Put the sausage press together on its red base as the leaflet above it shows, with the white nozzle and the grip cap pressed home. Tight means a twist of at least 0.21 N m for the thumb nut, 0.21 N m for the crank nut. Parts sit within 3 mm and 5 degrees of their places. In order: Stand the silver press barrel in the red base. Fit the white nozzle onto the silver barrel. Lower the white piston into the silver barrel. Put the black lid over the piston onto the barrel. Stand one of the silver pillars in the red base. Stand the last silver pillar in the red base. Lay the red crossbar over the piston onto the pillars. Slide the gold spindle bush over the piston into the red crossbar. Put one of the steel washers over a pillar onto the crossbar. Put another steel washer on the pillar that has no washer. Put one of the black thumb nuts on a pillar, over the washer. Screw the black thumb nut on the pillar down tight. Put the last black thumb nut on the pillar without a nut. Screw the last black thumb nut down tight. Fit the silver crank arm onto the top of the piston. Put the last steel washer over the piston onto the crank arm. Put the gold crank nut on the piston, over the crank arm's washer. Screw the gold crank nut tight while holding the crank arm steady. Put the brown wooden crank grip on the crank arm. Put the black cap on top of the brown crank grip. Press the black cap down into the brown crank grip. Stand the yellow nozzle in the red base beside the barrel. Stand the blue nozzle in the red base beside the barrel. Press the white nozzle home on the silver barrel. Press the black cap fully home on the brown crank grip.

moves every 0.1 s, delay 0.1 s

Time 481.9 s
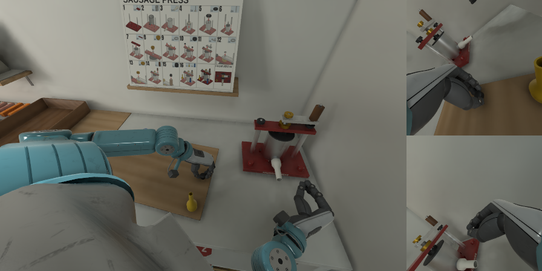C542 R571599308520506598598501480000t514542623i522550625m504550625e575604208 L500631338500600500404500471016t515471625i524440626m506439626e407572315 E547542

L499500500t502480493i498510496
L499496500t502480493m499509496
L500491500i498511497
L500488500t502481494
L500489500
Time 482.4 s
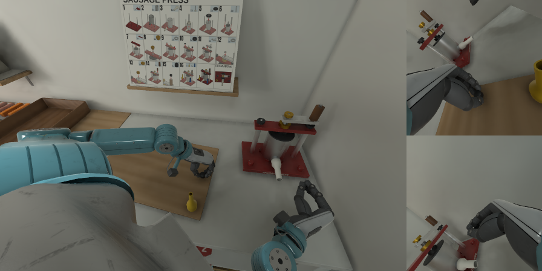C542 R571599308520506598598501480000t514542623i522550625m504550625e575604208 L500629337500600500404500471013t515468624i524440626m506439625e407571315 E547542

L500493500
hold
hold
hold
L507495501
L515489503
